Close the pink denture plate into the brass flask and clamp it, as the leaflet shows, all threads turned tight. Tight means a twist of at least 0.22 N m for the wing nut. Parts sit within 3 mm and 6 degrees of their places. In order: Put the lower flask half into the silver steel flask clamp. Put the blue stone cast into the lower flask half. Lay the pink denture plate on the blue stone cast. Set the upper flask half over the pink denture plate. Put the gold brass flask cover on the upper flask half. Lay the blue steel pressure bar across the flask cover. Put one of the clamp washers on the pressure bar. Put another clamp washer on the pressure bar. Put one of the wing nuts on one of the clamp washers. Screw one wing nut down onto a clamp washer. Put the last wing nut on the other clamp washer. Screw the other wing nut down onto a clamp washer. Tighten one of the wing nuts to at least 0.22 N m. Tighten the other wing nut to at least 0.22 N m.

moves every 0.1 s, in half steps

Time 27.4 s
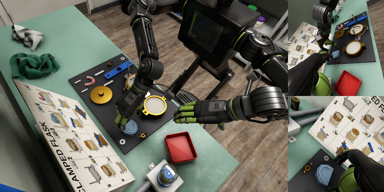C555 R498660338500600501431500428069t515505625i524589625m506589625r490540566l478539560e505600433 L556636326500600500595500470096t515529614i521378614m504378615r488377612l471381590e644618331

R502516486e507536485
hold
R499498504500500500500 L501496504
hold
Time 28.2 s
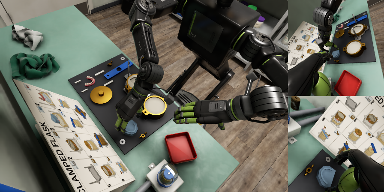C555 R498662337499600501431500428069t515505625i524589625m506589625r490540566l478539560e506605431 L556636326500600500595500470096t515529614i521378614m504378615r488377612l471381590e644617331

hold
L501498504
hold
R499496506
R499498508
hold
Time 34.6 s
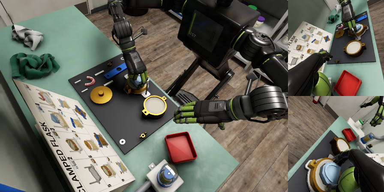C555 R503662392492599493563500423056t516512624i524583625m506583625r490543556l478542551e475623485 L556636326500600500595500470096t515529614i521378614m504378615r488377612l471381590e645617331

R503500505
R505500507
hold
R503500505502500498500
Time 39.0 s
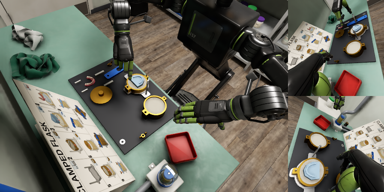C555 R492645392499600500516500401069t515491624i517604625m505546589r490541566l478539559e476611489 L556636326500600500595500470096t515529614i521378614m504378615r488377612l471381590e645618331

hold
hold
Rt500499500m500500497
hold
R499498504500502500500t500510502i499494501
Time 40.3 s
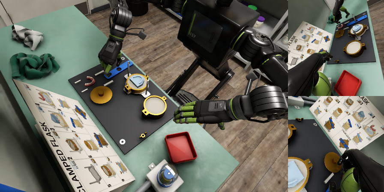C555 R476654394500600500448500414028t516517608i516577608m506544574r490541566l478539559e476610491 L556636326500600500595500470096t515529614i521378614m504378615r488377612l471381590e645618331

R440528506500574502500t501511499i501495500
R442530508500574502500t500502500i500495500
R442530508500574502500i501496500
R442530506500574502500i500496500e505508450
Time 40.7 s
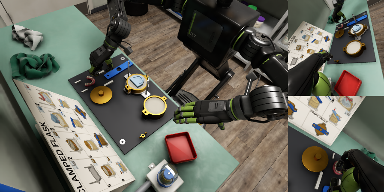C555 R463660395500600500411500455018t517524607i517569608m506544574r490541566l478539559e476612483 L556636326500600500595500470096t515529614i521378614m504378615r488377612l471381590e645617331

R446528507500568502500t500502500e507504448
R452524506500560500500
R466522506500544500500t500503499i500497499m500500499
R481520505500524502500t500502500i500499500m500499500
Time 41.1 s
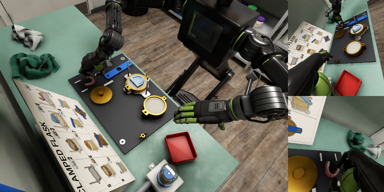C555 R452667396500600500400500497014t517526607i517566608m506544574r490541566l478539559e477614474 L556636326500600500595500470096t515529614i521378614m504378615r488377612l471381590e645618331

R491512504500510502500t500502499i500497499
Rt501501500i500501500m500500501
hold
R502498502500500500500
hold
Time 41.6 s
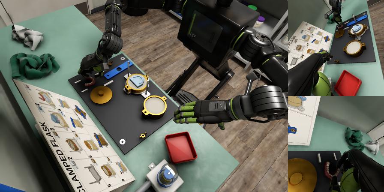C555 R451668396499600500400499502012t518527606i517566608m506543575r490541566l478539559e477615473 L556636326500600500595500470096t515529614i521378614m504378615r488377612l471381590e645618331

hold
R502516502500502500500
R501532504502504498500
R499536504
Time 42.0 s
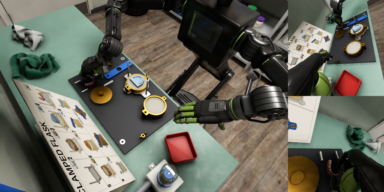C555 R451673396500600501400500504013t518527606i517566608m506543575r490541566l478539559e478617472 L556636326500600500595500470096t515529614i521378614m504378615r488377612l471381590e645618331

R499532504
R499522504
R502512502
R502504502
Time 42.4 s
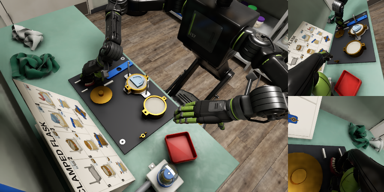C555 R451677396500600501400500504013t518527606i517566608m506543575r490541566l478539559e478620472 L556636326500600500595500470096t515529614i521378614m504378615r488377612l471381590e645618331

hold
hold
Rt500505500i501495500
hold
hold
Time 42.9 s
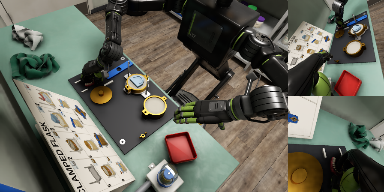C555 R451678396500600501400500504007t518531606i518562608m506543575r490541566l478539559e478620472 L556636326500600500595500470096t515529614i521378614m504378615r488377612l471381590e645618331

Ri500495500
Rt500501500i500495500
Rt500498500i500495500
Rt500499499i500499499m500500499
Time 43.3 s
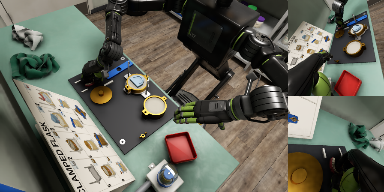C555 R451678396500600501400500504005t518531607i518558608m506543575r490541566l478539559e478620472 L556636326500600500595500470096t515529614i521378614m504378615r488377612l471381590e645618331

Rt500503498i500498498m500500497r500500498l501500499
Rt501506497i501497497r500500497l501500497
Rm500500497
Rt500503500i501496499m500500497r500500497
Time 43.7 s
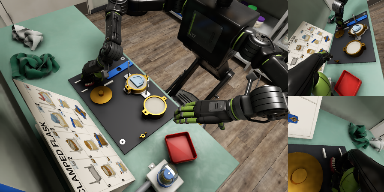C555 R451678396500600501400500504003t518533605i519559607m506544571r490541563l479539557e478620472 L556636326500600500595500470096t515529614i521378614m504378615r488377612l471381590e645618331

Rt499501500i500497499m500500497r500500497l500500498
Rm500500497l500500498
Rm500500497r500501498l500501498
Rt500501499
hold
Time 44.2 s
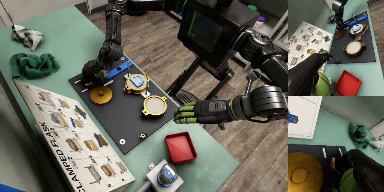C555 R451678396500600501400500504003t518533606i518559608m506544567r490541560l479540554e478620472 L556636326500600500595500470096t515529614i521378614m504378615r488377612l471381590e645618331

hold
R504484503
R509468504500496500500e500480500
R530458503500488502500e498474510
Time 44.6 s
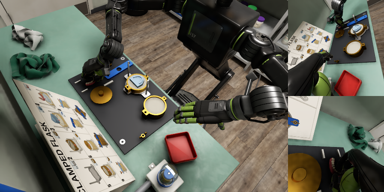C555 R453673396500600501400500501003t518533606i518559608m506544567r490541560l479540554e478618472 L556636326500600500595500470096t515529614i521378614m504378615r488377612l471381590e645618331

R552452505499480504500e498476514
R570446506499474506500e499470518
R582438507499468506500t500502499i501496498r500500499
R586436505501466506500m500501499r500501498l500501499
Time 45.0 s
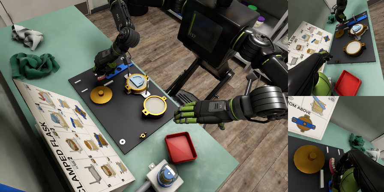C555 R469661397494600500402495480003t518533606i518559608m506544567r490541560l479540554e477611476 L556636326500600500595500470096t515529614i521378614m504378615r488377612l471381590e645618331

R590436506499464506500t500503499i501495498m500501498l500501498
R596456507499460508500t500504498i501494497m500501498r500501498
R600478508497458508500m500500498r499501498
R603500506497458506500t500505498m500500498l500500499e503492492
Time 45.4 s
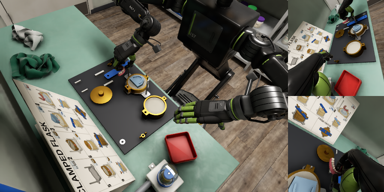C555 R490654397489599495413488452003t518533606i518559608m506545564r490543557l478541552e478606478 L556636326500600500595500470096t515529614i521378614m504378615r488377612l471381590e645618331

R602518508497460506500e502498486
R588528508495466505500
R570530506495472503500t500504498r500500499
R540532503498484502500t500503498i501495497
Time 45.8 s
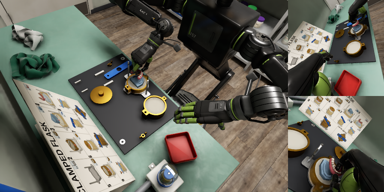C555 R507660398486598490427483433003t518533606i518559608m507545563r490543556l478541551e478608475 L556636326500600500595500470096t515529614i521378614m504378615r488377612l471381590e645618331

R516532503500492500500t500501499i500497498m500500501
R504520503m500500502r500500501l501500501
Rm500500503r500499502l501500502
Rl501499502
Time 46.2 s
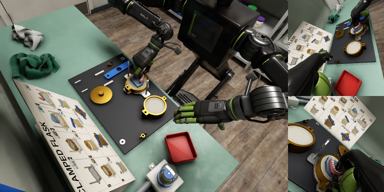C555 R508664398487599490429483432003t518533606i518559608m506545565r490542558l479541553e478611473 L556636326500600500595500470096t515529614i521378614m504378615r488377612l471381590e645618331

hold
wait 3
R498498502m500499501r500500501l500500501
hold
hold
